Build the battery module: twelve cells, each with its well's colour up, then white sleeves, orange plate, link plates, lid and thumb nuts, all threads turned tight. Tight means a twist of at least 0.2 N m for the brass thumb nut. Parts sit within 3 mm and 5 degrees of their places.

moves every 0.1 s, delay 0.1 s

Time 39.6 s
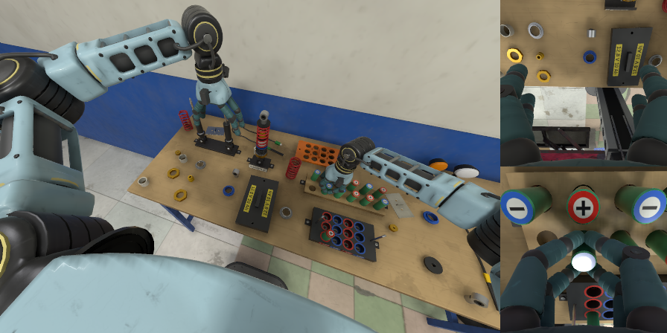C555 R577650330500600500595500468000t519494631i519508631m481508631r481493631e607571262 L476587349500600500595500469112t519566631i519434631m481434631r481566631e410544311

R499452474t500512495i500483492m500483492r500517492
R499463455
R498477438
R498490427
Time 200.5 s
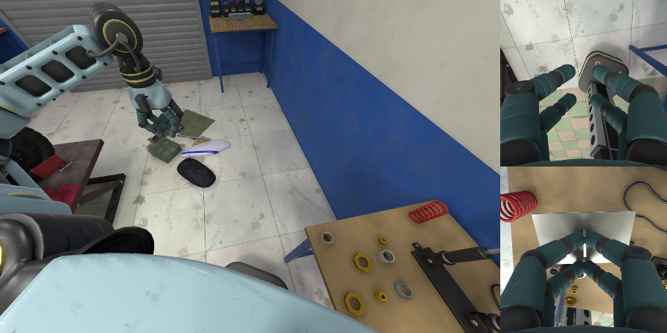C555 R669606270500600501548500412000t518495630i519508631m481505629r481495630e626555206 L442584339500600500600500505016t518516631i519484631m481484631r481516631e387550289

R463435513499486501500
R456449515499483501500
R453463516499482501500
R458477514500483501500
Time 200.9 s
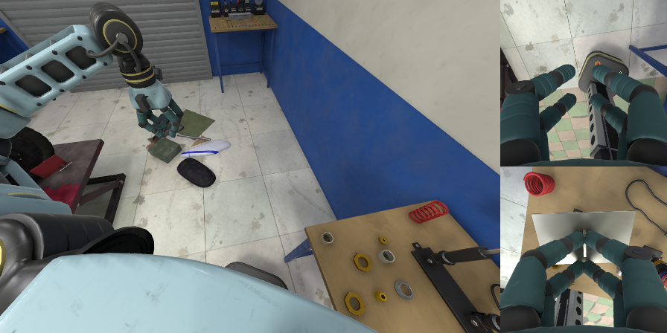C555 R658588274500600500560500420000t518495630i519508631m481505629r481495630e626553208 L442584339500600500600500505016t518516631i519484631m481484631r481516631e387550289

R466487511500487501500
R477494507500491501500
hold
hold
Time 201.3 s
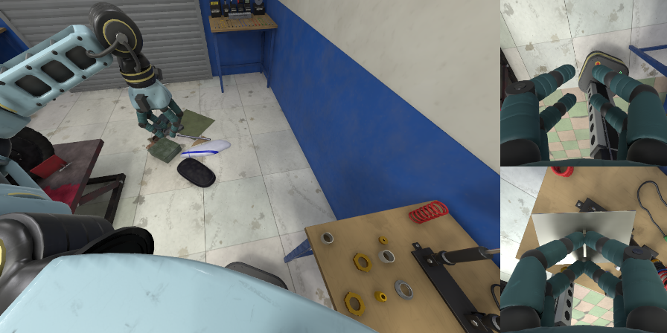C555 R649583277500600500569500428000t518495630i519508631m481505629r481495630e626553208 L442584339500600500600500505016t518516631i519484631m481484631r481516631e387550289

hold
hold
hold
B500499498
B498496493
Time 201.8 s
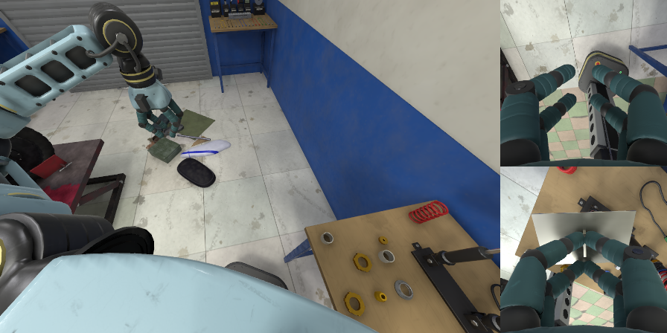C555 R648583278499600499571500429000t518495630i519508631m481505629r481495630e626553209 L442584339500600500600500505016t518516631i519484631m481484631r481516631e387550289

B497492484
R501500498 B495488475
B493484467
B491480460
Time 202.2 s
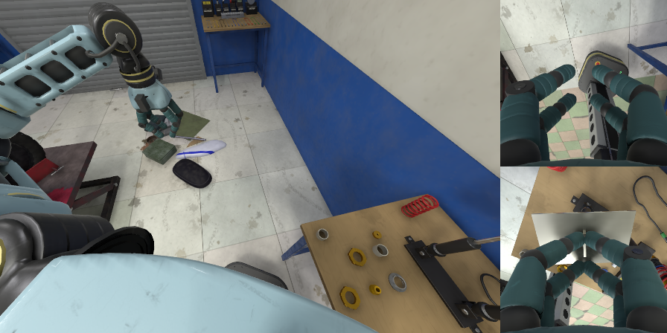C555 R648583277500600499571500429000t518495630i519508631m481505629r481495630e627553206 L442584338500600499600500505016t518516631i519484631m481484631r481516631e389550289

B490476452
B488473445
B486470438
Rt501515492 B485467432
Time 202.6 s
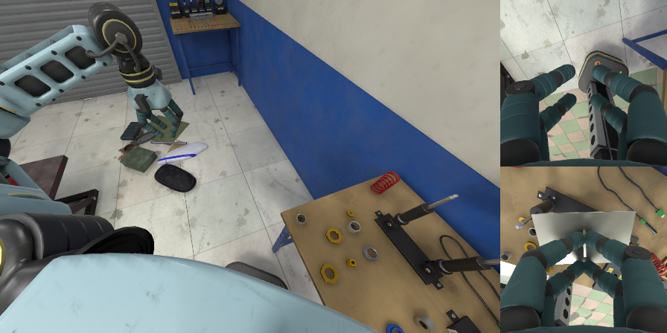C555 R648583277500600499571500429000t518495630i519508631m481505629r481495630e627553204 L442584338500600499600500505016t518516631i519484631m481484631r481516631e390550290

B484464427
B483462423
B481461420
L500499498 B480460417
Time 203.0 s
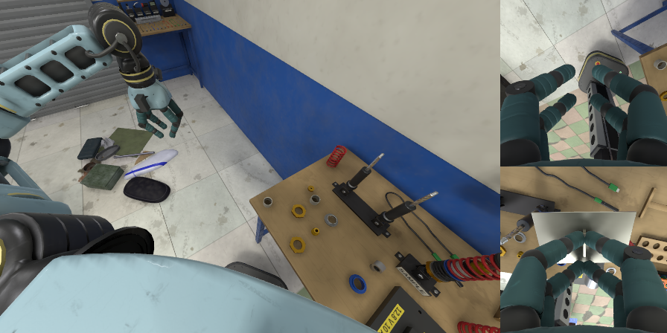C555 R648583277499600499571500429000t519495630i519508631m481505629r481495630e627553203 L442584338500600499600500505016t518516631i519484631m481484631r481516631e391550290

B480459415
B480459413
B480458413
B480458414
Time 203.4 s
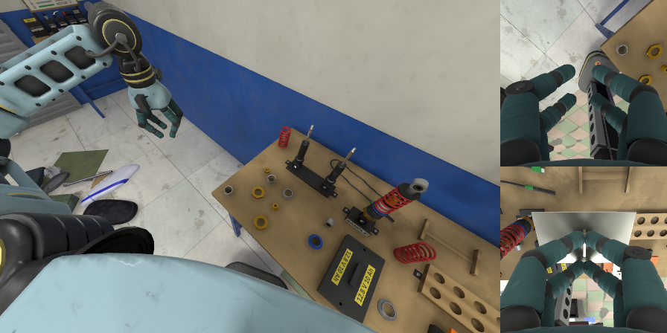C555 R648583277499600499571500429000t519495630i519508631m481505629r481495630e627553203 L442584338500600499600500505016t518516631i519484631m481484631r481516631e391550291

B481459416
B481461418
B482462422
B483464426
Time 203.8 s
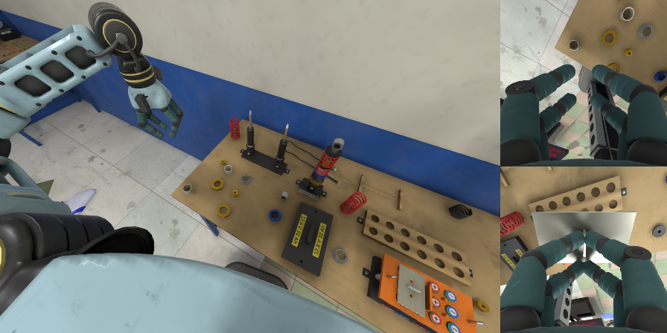C555 R647584277499600499571500429000t519495630i519508631m481505629r481495630e627553203 L442584338500600499600500505016t518516631i519484631m481484631r481516631e390550291

B484466431
B486469436
B488472442
B489475448
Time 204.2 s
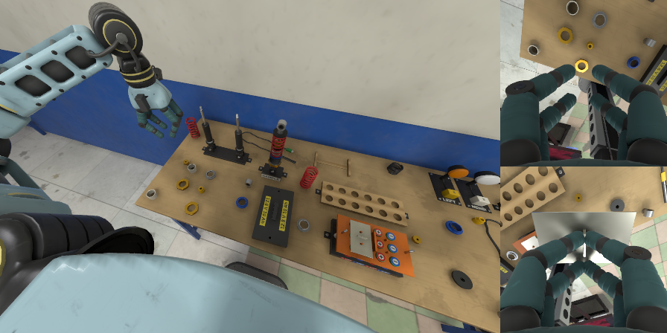C555 R647584278499600499571500429000t519495630i519508631m481505629r481495630e626553206 L442584339500600500600500505016t518516631i519484631m481484631r481516631e389550291

B490479456
Rt500515492i501475485 B492482464
B494486472
B496490480
